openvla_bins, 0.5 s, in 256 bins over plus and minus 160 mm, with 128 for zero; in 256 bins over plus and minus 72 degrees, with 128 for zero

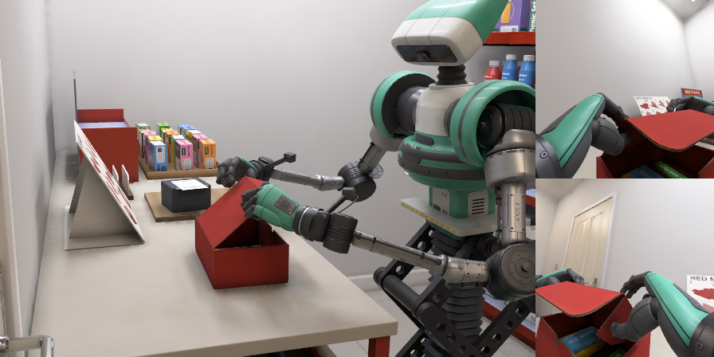R -75 26 1464, -9 63 -77, -55 -68 -49, 55, tips 15 9 124, 24 79 125, 6 79 126, -10 40 66, -22 39 59. L -34 59 1287, -58 22 79, 63 74 25, 1, tips 14 -33 123, 21 -49 124, 6 -48 124, -10 -43 56, -22 -42 51. Base. Camera 1379, 1 -98 -22

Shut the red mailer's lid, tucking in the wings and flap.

116 112 164 130 131 127 138 128 129 128 128 128 128 128 128 128 128 128 128 128 128 128 128 128 128 128 128 128 0 126 128 128 128 129 127 128 128 128 128 128 128 128 128 128 128 128 128
